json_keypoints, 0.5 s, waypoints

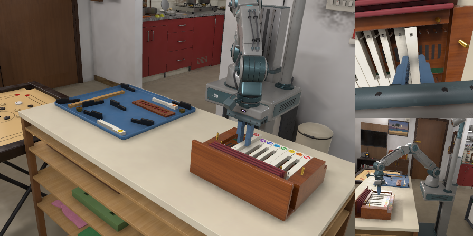R 577 331 104, -5 0 -100, -1 -100 1, 16. Base. Camera 1388 765 551, -69 -60 -39, -67 74 4
{"arm": {"points": [583.2, 331.2, 223.5, 577.5, 348.6, 103.6, 577.0, 312.7, 103.8]}, "base": [0.0, 0.0, 0.000]}

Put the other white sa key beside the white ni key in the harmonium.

{"arm": {"points": [582.6, 331.7, 212.8, 576.8, 341.1, 92.9, 576.6, 321.1, 93.0]}}
